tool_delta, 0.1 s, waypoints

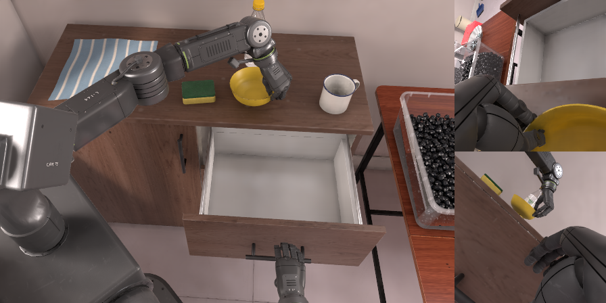R 128 874 320, 0 77 64, -1 -64 77, 48, tips 13 9 105, 18 70 106, 3 70 106, -11 70 102, -23 72 92. L 132 761 752, 4 96 27, -67 -17 72, 0, tips 13 -33 103, 18 -42 106, 6 -41 104, -10 -37 102, -23 -40 92. Camera 1610, 0 81 59, 100 -1 0

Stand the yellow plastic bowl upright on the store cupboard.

R499500500500500500499t500499500i500500500m500500500r500499500l500500500 L502499508500500501500t503464477i496528482m498506497r501504498l500500500
